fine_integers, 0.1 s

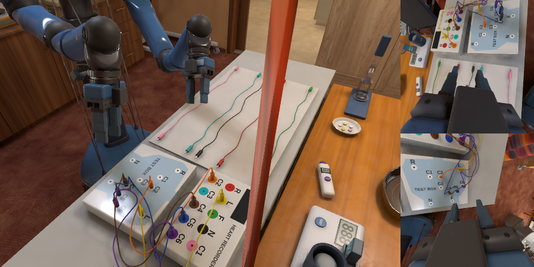R 808 -155 257, 29 -26 -92, 60 -70 39, 43. L 738 137 208, 52 -38 -77, -84 -41 -36, 43. Base. Camera 1334 -222 677, -64 40 -66, 54 84 -1
80754,-15508,25721,25973,9767,2584,4251,73757,13724,20751,24051,-16954,10676,4252,0,0,0

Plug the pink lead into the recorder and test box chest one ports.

80529,-15678,25921,25979,9754,2629,4251,73543,13556,20975,24050,-16984,10705,4252,25,22,3
